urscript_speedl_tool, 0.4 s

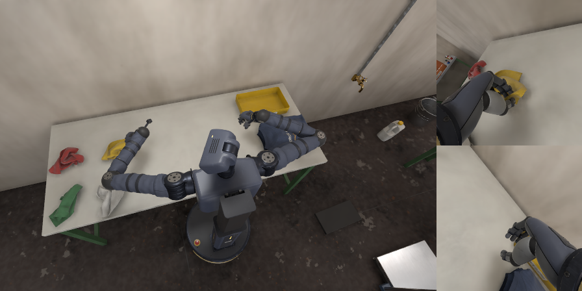R 215 1167 828, 0 100 0, -59 0 81, 30, tips 15 24 124, 21 69 126, 4 70 125, -12 70 122, -28 72 109. L -474 1285 750, -3 100 0, 94 3 -33, 3, tips 17 -42 122, 21 -60 125, 4 -60 124, -13 -57 122, -28 -59 109. Base. Camera 2170, 4 87 50, 100 -5 0

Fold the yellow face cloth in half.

speedl(in_tool([0.000, 0.000, 0.000, 0.00, 0.00, 0.00]), a=5) # right
rq_move(174) # right
set_thumb([0.000, 0.000, 0.000]) # right
set_index([0.000, 0.000, 0.000]) # right
set_middle([0.000, 0.000, 0.000]) # right
set_ring([0.000, 0.000, 0.000]) # right
set_little([0.000, 0.000, 0.000]) # right
speedl(in_tool([0.138, 0.059, -0.044, -0.02, 0.01, 0.36]), a=5) # left
rq_move(255) # left
set_thumb([0.000, 0.000, 0.000]) # left
set_index([0.000, 0.000, 0.000]) # left
set_middle([0.000, 0.000, 0.000]) # left
set_ring([0.000, 0.000, 0.000]) # left
set_little([0.000, 0.000, 0.000]) # left
set_base([0.000, 0.000, 0.000])
